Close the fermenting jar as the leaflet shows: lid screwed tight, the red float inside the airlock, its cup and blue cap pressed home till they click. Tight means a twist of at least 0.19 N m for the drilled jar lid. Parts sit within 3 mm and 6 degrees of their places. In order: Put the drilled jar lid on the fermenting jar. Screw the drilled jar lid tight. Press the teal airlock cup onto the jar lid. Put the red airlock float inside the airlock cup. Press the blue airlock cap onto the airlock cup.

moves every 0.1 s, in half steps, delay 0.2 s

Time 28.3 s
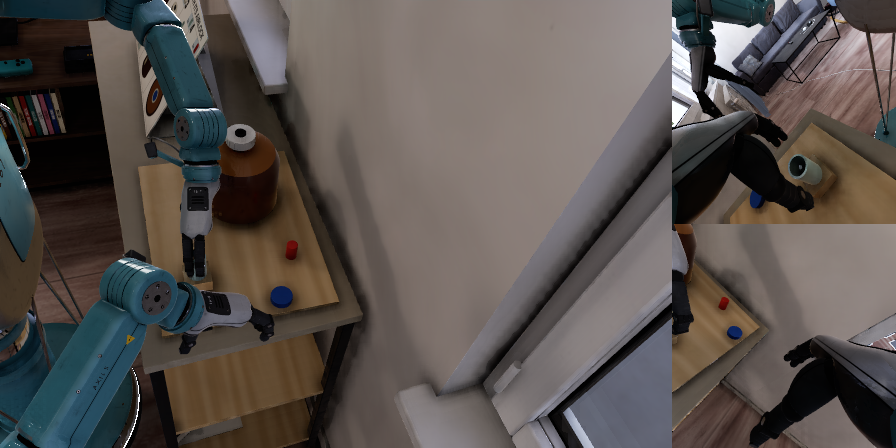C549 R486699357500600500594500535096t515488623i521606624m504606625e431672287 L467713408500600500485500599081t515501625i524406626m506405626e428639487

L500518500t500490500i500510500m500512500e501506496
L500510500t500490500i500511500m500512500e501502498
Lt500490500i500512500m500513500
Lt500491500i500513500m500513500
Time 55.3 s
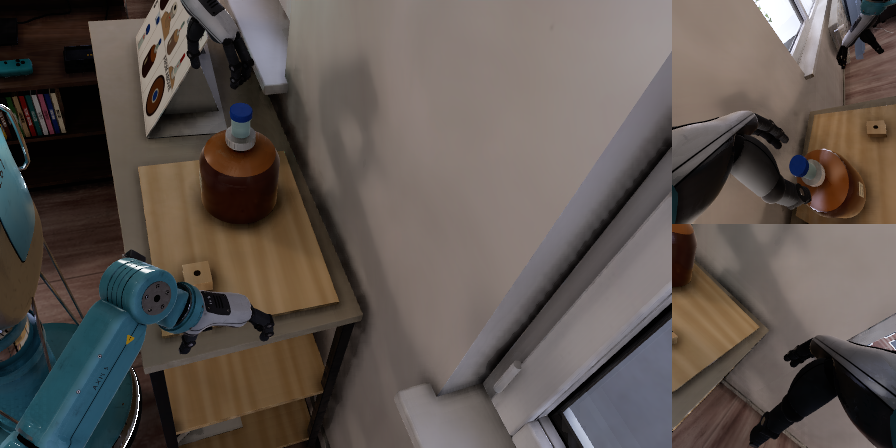C549 R486699357500600500594500535096t515488623i521606624m504606625e431672287 L468655464501600500410501544070t515496624i524411626m507410626e393625522

hold
hold
hold
hold
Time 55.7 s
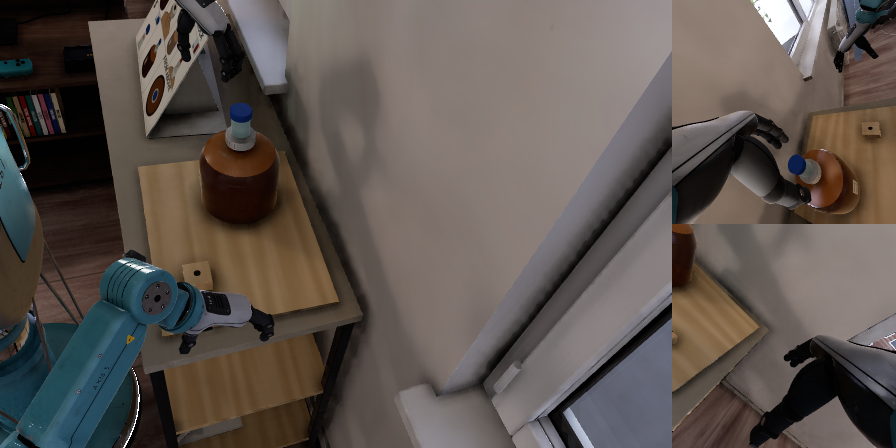C549 R486699358500600500594500535096t515488623i521606624m504606625e431673287 L465652464501600500410501544071t515496624i524411626m507410626e392624523

hold
hold
hold
hold
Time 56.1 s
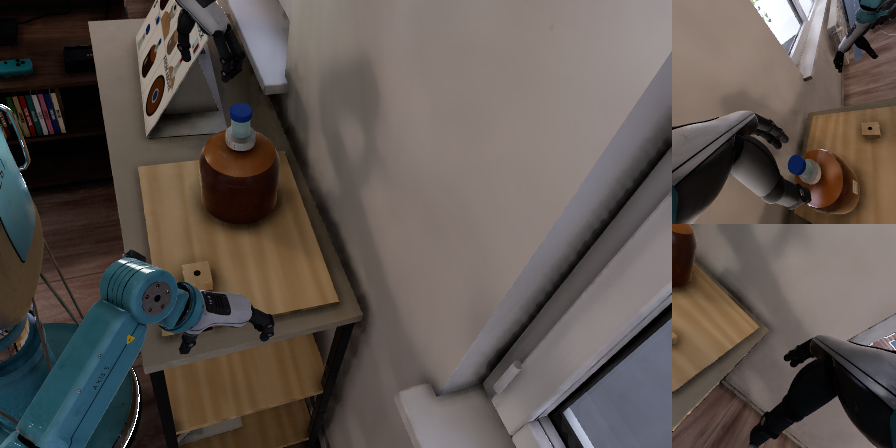C549 R486699358500600500594500535096t515488623i521606624m504606625e431673287 L465652464500600500410500544071t515496624i524411626m507410626e392624523

hold
hold
hold
hold
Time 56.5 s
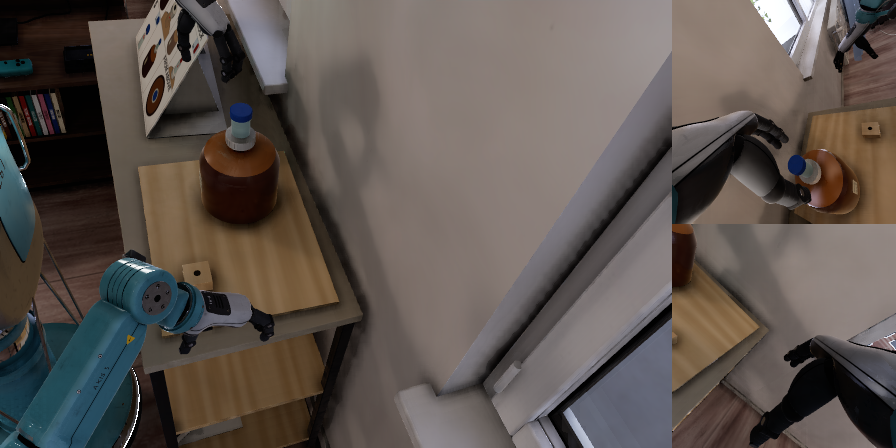C549 R486699357500600500594500535096t515488623i521606624m504606625e431673287 L465652464500600500410500544071t515496624i524411626m507410626e392624523

done
